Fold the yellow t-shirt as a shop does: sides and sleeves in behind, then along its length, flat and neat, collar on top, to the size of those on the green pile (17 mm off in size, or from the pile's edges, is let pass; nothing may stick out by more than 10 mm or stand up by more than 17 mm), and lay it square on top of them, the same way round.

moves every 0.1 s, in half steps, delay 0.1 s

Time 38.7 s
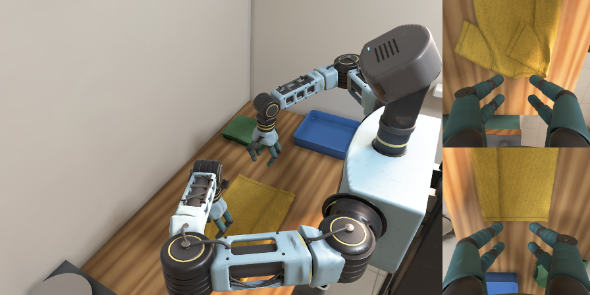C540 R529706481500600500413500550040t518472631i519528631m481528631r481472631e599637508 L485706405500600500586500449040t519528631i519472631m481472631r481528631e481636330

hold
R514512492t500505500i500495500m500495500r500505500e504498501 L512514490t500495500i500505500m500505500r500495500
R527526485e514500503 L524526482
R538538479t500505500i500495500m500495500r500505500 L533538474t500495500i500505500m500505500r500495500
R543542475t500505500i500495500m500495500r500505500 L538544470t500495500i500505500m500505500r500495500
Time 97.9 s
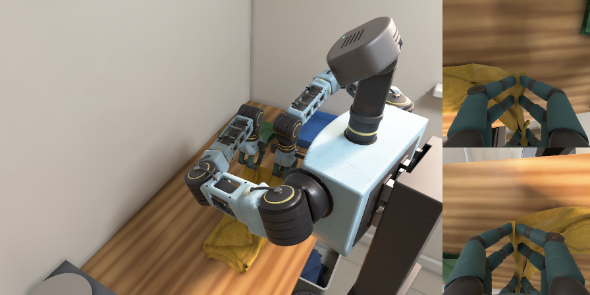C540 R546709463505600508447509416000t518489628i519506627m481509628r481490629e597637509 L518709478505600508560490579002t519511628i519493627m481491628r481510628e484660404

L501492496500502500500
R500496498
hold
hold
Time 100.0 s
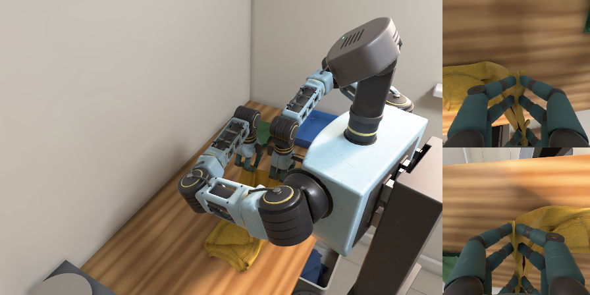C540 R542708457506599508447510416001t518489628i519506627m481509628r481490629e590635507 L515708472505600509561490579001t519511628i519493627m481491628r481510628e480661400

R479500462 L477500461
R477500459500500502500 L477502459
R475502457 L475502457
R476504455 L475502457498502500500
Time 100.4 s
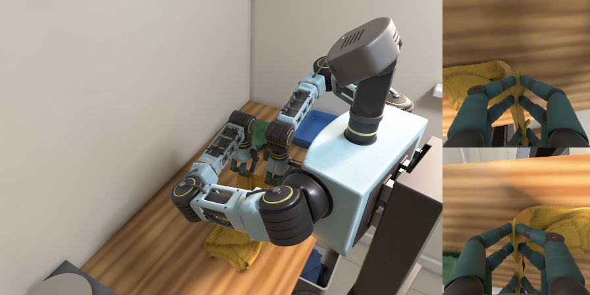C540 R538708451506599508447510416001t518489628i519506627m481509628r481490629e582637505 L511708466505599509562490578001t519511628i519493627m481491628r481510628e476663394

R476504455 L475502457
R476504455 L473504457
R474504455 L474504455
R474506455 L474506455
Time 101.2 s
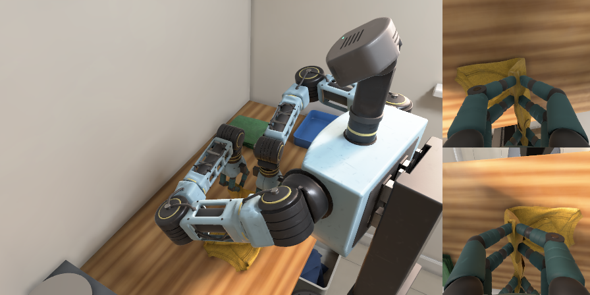C540 R529711435505600508447510416001t518489628i519506627m481509628r481490629e566640495 L502711451505600508562491578001t519511628i519493627m481491628r481510628e468665379

R474528455 L476528455498496500500e486500453
R476532455 L476532455498496500500
R476532455 L475532457500496500500
R475534457 L475532457
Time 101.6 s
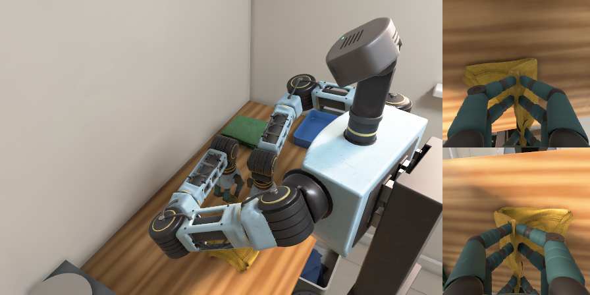C540 R524716428506599508447510416001t518489628i519506627m481509628r481490629e559644488 L497716444505600508560491579001t519511628i519493627m481491628r481510628e466665370

R475532457e471516460 L475534457500496500500
R477532457498500502500 L475532457
R477530457 L477530459498496500500
R477530459 L477530459498496500500
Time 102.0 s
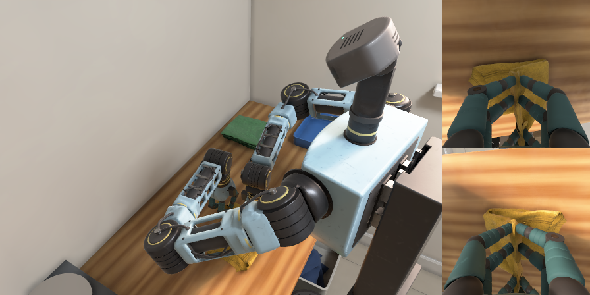C540 R519722420506600508447510416001t518489628i519506627m481509628r481490629e554648481 L492722437505600508559491581002t519511628i519493627m481491628r481510628e465666361

R477528461 L479528462498496502500
R479528462 L479528462498496502500
R481528462497500504500 L480528464498496502500
R480528464 L480528464498496500500
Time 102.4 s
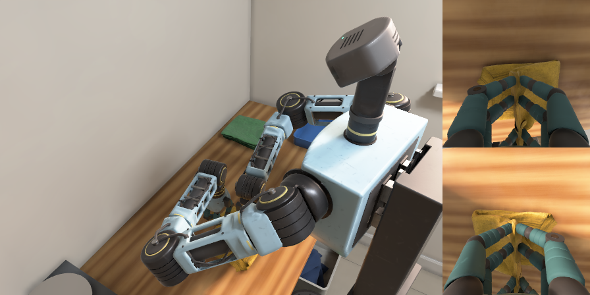C540 R515727414506600507447509416001t518489628i519506627m481509628r481490629e550651474 L488727430504600507557492582002t519511628i519493627m481491628r481510628e465666354

R482528466 L482526466
R483526469 L481526468500496502500
R483524469 L483526469500496502500
R483524470 L485524471498496502500
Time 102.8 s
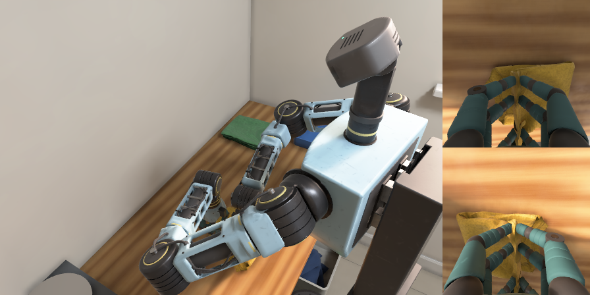C540 R512732408505600507447508416001t518489628i519506627m481509628r481490629e548655467 L485732424504600507555492583002t519511628i519493627m481491628r481510628e465666348

R485524471497500504500 L487524473
R487522473 L486522475498498502500
R490520478 L488520477
R489518480e502526476 L490518478
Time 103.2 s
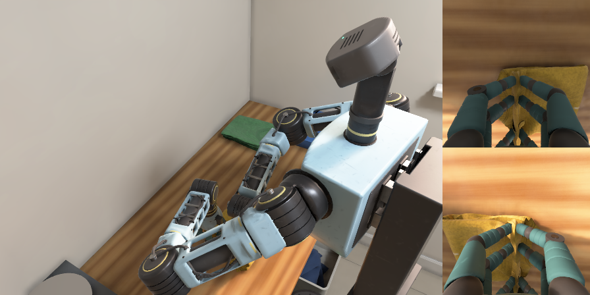C540 R509736403504600506447507416001t518489628i519506627m481509628r481490629e547658462 L482736420504600505554494584002t519511628i519493627m481491628r481510628e466665344

R491516482498500502500e504528478 L491516482500498502500
R494510487 L494510487
hold
hold
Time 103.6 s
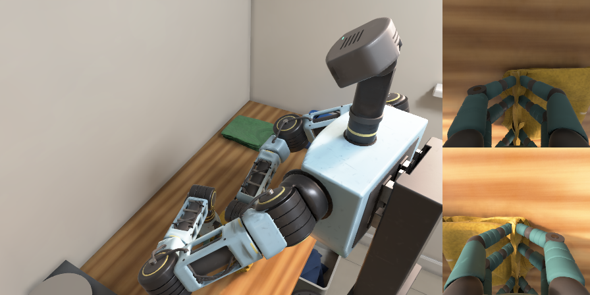C540 R507739400503600505447506415001t518489628i519506627m481509628r481490629e547661458 L480738417503600505553494585002t519511628i519493627m481491628r481510628e466665341

hold
hold
L502500500
R504500501
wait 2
R504498501r500537471 L502498500498500500500t500475484i500533474m500536472r500463472
R502496500498500502500t500516492i500478486m500474484r500527483 L502496498496500501500t500484491i500523485m500526483r500473483
R502494498495500503500t500496500i500502500m500499499r500502498 L502494498495500503500t500503500i500498500m500501498r500498498
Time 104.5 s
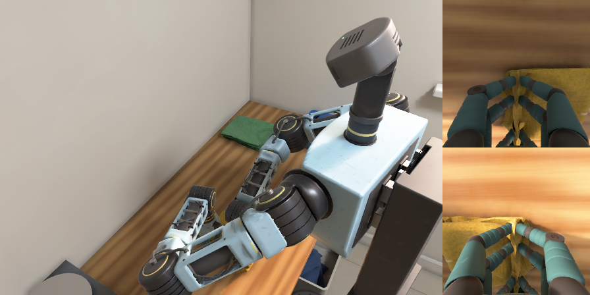C540 R507739400503600505447505415001t518489628i519506627m481509628r481490629e547662458 L480739417503600505553494585002t519511628i519493627m481491628r481510628e466665341

R500494498495500503500t500482503i500522504m500519503r500482503 L502494498495500503500t500518503i500479504m500481503r500518503
R502494498495500503500t500479503i500526504m500523503r500478503 L500494498495500503500t500521503i500475504m500477503r500522503
R502494498495498503500t500482502i500525503m500524502r500476502 L500492498495500503500t500518502i500476503m500477502r500523502
R502494498493498505500t500493500i500512501m500512500r500489500 L500492498493500503500t500507500i500488501m500489501r500511501
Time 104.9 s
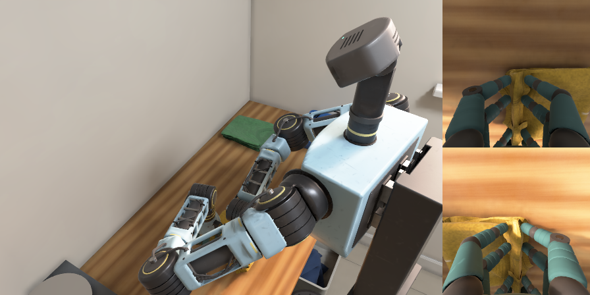C540 R507738400501600502447503415028t518476631i519520630m481521631r481479631e547662459 L480738416501600502553497585028t519524631i519480630m481479630r481521630e466665342

R500494498t500499500i500503500m500503500r500497500 L502492498493500503500t500501500i500496500m500497500r500503500
R500492498495500503500 L502494498493500503500
R500492498495500503500 L502494498495500505500t500499500i500501500
R500494498493500505500m500499500r500501500 L500494498495500505500m500501500
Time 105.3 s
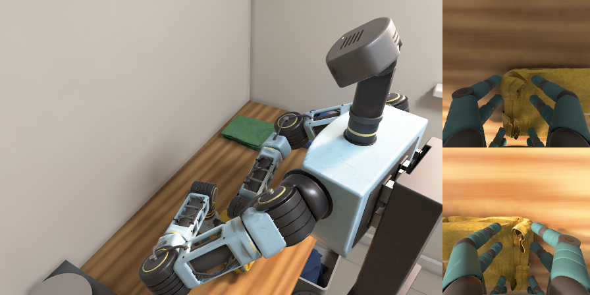C540 R507737400499600499447499415046t518469631i519531631m481532631r481468631e548662461 L480737416500600499553501585047t519531631i519469631m481468631r481531631e466665344

R502494498493500505500 L500492498493500505500
R502494498
R502494498495500503500 L502494498493500503500e494494511
R500494498495500503500 L502494498495500503500
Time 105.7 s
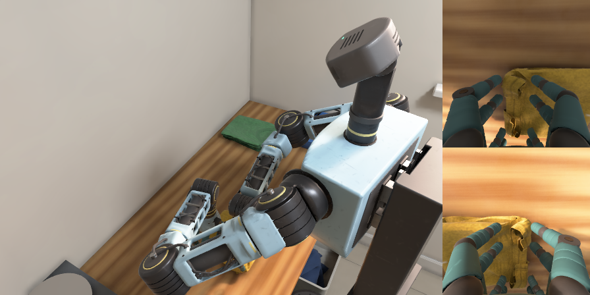C540 R506736399497600496447495415046t518469631i519531631m481531631r481469631e549662463 L479736415497600495553505585045t519531631i519469631m481469631r481531631e465665345

R500494498495500503500 L500492498495500503500
R502494498495500503500 L502492498495500503500
R502494498495500503500 L502494498495500503500
hold
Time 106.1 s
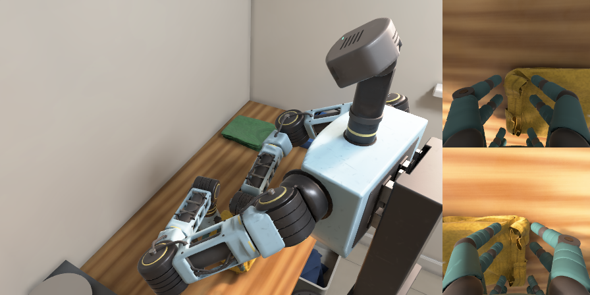C540 R506735399495600493448492415046t518469631i519531631m481531631r481469631e549662465 L479735415496600492553509584045t519531631i519469631m481469631r481531631e465665347

R502498498498500502500
hold
hold
R502498500
hold
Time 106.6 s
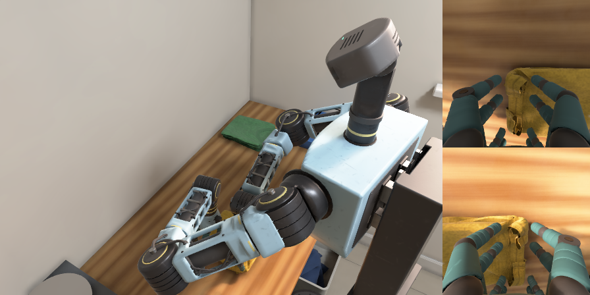C540 R506735398494599491448490415046t518469631i519531631m481531631r481469631e550662465 L479735415495599491553510584045t519531631i519469631m481469631r481531631e465665347

hold
hold
L504498501
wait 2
R503502505498500502500 L508502503498500502500
R503506507495500503500 L509506504495500503500
R502510511495500503500 L511508504495500503500
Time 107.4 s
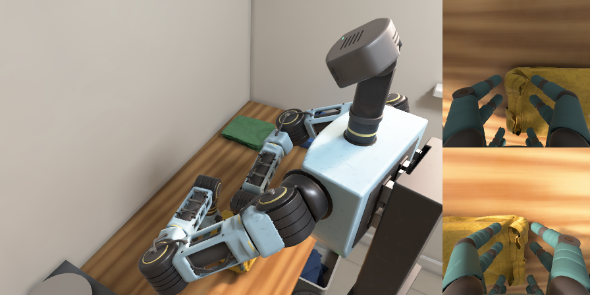C540 R506735399494599491448489415046t518469631i519531631m481531631r481469631e550662466 L480735415494599491553511584045t519531631i519469631m481469631r481531631e465665348

R502510511495500503500 L511508504495500503500
R501510508493500503500 L509508504493500505500
R501508504493500503500 L508510501493500505500
R501510504493500503500 L508510501495500505500
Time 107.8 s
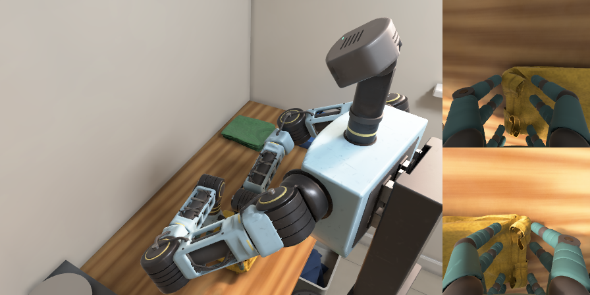C540 R506737400492599487448485416046t518469631i519531631m481531631r481469631e551663468 L481737416492599487552515584045t519531631i519469631m481469631r481531631e465667351

R502510500495500505500 L506510501495500503500
R502512498495502503500 L502510498495500503500
R501510496495502503500 L501510496495500503500
R499508496495500503500 L499510494495500503500
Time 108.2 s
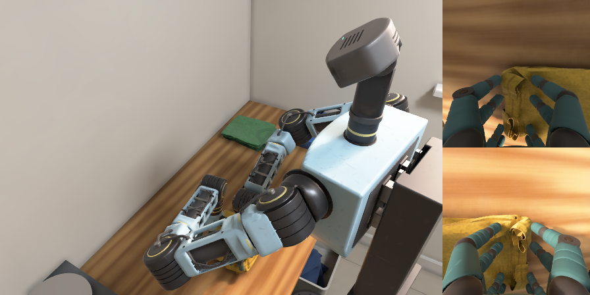C540 R505739400490598484448482417046t518469631i519531631m481531631r481469631e553664470 L481738416490598484552519583045t519531631i519469631m481469631r481531631e466668353

R497506493495500503500 L497508491495500503500
R496504491 L496504489
R496502489495500503500 L494500487497500504500
R495500485 L493498484497500504500
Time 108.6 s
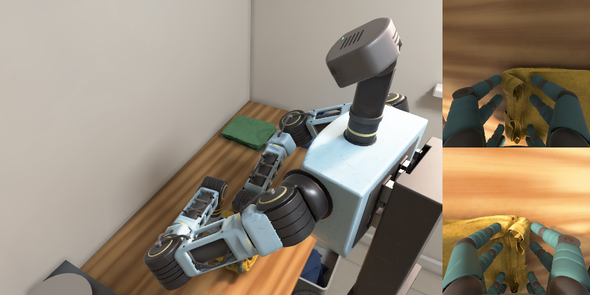C540 R504740399489598482448479417046t518469631i519531631m481531631r481469631e553665469 L480740414489598482552521583045t519531631i519469631m481469631r481531631e466668353

R493498484495500503500 L491498482495500503500
R491498482 L489498480
R489498482497500504500 L488498477496500501500
R489498480497500504500 L488498477495500503500
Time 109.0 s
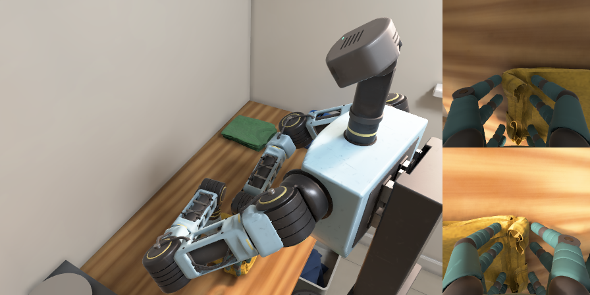C540 R503740396488597480448476418046t518469631i519531631m481531631r481469631e553666468 L478740411488597480552524582045t519531631i519469631m481469631r481531631e466668351

R491498482495500503500 L489498480
R491498482495500503500 L491498482495500503500
R493498484495500503500 L491496484495500503500
R493496484495500503500 L491496484495500503500
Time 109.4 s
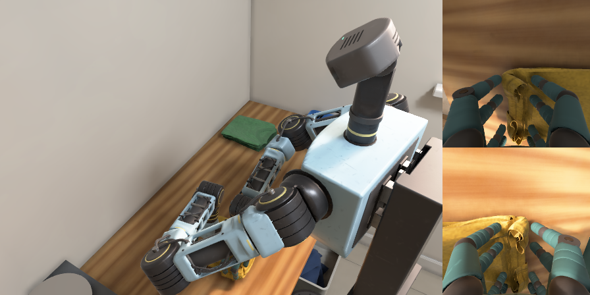C540 R501740393486597478449474418046t518469631i519531631m481531631r481469631e552667465 L476740408486596478551526582045t519531631i519469631m481469631r481531631e465667349

R495496485495500503500 L493496484495500503500
R495496485495500505500 L495496485495500503500
R494496487495500505500 L494496487495500503500
R494498487493500503500 L494496487493500503500
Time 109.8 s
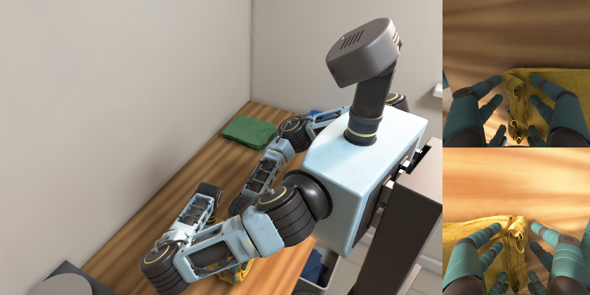C540 R499739390484596475449471419046t518469631i519531631m481531631r481469631e552667464 L475739405485596475551529581045t519531631i519469631m481469631r481531631e465666348

R492498486493500503500 L492498486493500503500
R493498484493500503500 L493498484493500505500
R493498484495500505500 L493498484495500505500
R493498482495500505500 L493498482495500505500
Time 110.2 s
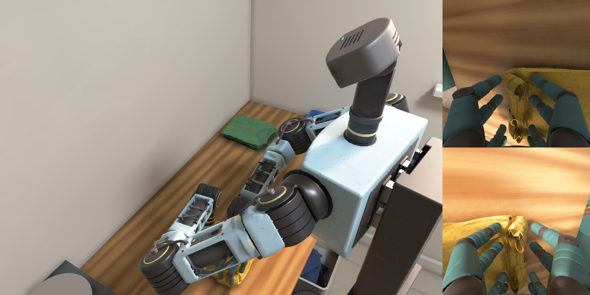C540 R498739388483594472450467420046t518469631i519531631m481531631r481469631e552668463 L473739403483594472550533580045t519531631i519469631m481469631r481531631e465666347

R493498482495500505500 L493500482495500503500
R493500484493500503500 L493500482493500503500
R493500484493500503500e497498491 L493500484493500503500
R492500486493500503500 L492498486493500505500
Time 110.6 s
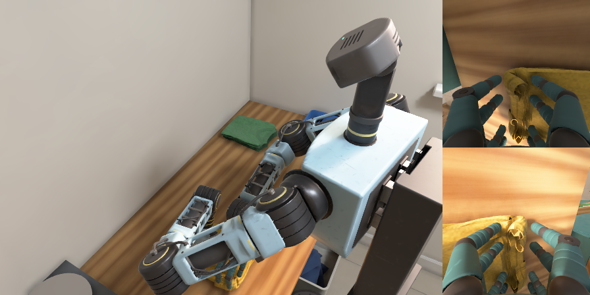C540 R496739385481593469451463421046t518469631i519531631m481531631r481469631e552669461 L471739399481593469549537579045t519531631i519469631m481469631r481531631e465665346

R494498487495500505500 L494498489
R496498489 L496498489495500503500
R497496491495500503500 L497496491495500503500
R499492494 L497492491
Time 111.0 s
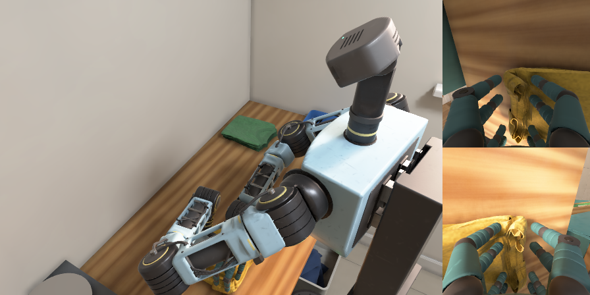C540 R494739383479592466451460422046t518469631i519531631m481531631r481469631e551669460 L470739397479592466549540578045t519531631i519469631m481469631r481531631e465665346

R499486494 L499486494
R499482496498500502500 L499480496498500502500
R499478496 L501476496
R501474496 L501474496
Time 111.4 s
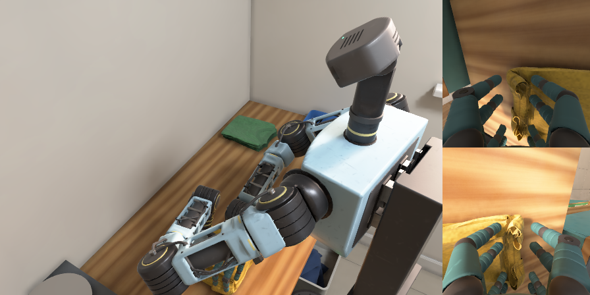C540 R494737382478591465452458423046t518469631i519531631m481531631r481469631e551669460 L469736396478591465548542577045t519531631i519469631m481469631r481531631e465664345

R502474498 L500476498
R502480498500500502500 L502482498
hold
hold
